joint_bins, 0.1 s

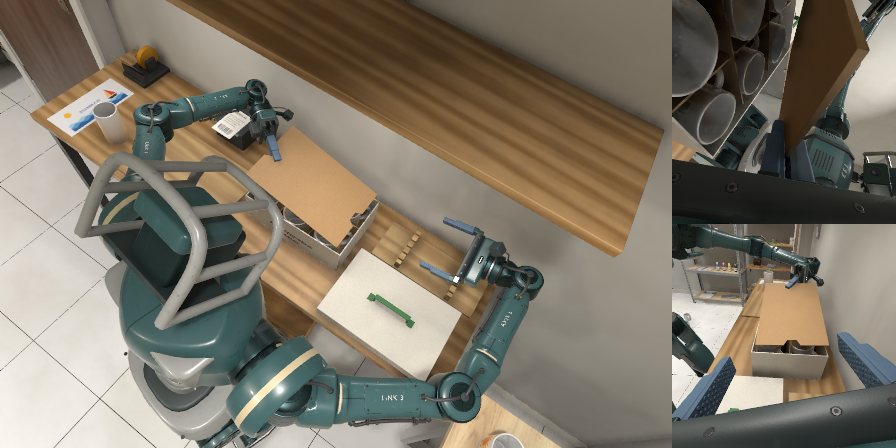R joints 81 45 -76 57 -23 92 -105, 533 -200 288, -22 95 -24, 91 28 30, 110. L joints 71 60 -79 67 -24 101 -8, 440 284 200, -34 -90 -26, -2 -27 96, 2. Torso joints 383. Base. Camera -29 -318 1149, 41 31 -86, 73 -67 11

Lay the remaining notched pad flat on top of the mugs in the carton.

128 128 128 128 128 128 128 255 125 127 128 126 128 128 125 0 128 128 128 128
